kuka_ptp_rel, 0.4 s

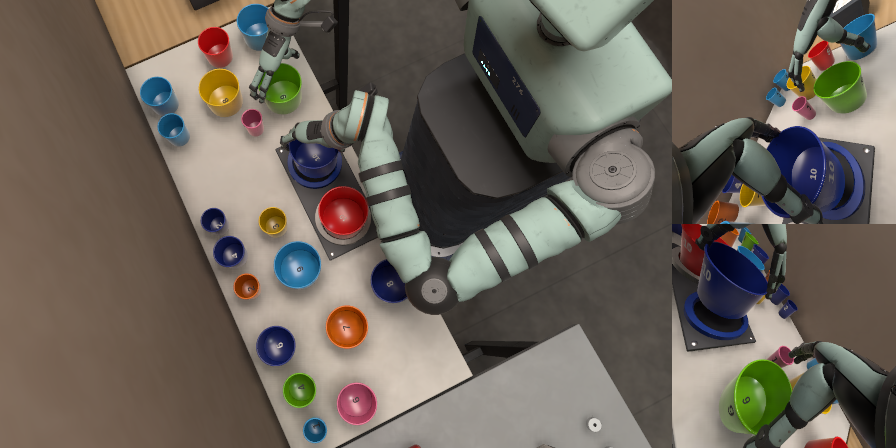R joints 94 98 -101 134 -133 40 -142, 432 -269 93, 0 0 -100, 89 45 0, 81, tips 13 -21 98, 18 100 98, 4 100 99. L joints 81 23 -62 111 76 -106 96, 434 -95 116, 0 1 -100, -83 55 1, 81, tips 13 15 101, 18 -93 103, 3 -89 105. Torso joints 199. Base. Camera 546 258 1050, -9 -20 -98, -90 44 -1

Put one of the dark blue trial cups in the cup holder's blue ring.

R: PTP_REL {A1 -0.03, A2 -0.01, A3 -0.02, A4 -0.06, A5 0.05, A6 -0.08, A7 -0.04}
L: PTP_REL {A1 -0.94, A2 -0.74, A3 -0.51, A4 -0.88, A5 -1.93, A6 1.55, A7 -1.56}
L: GRIP(78.1)
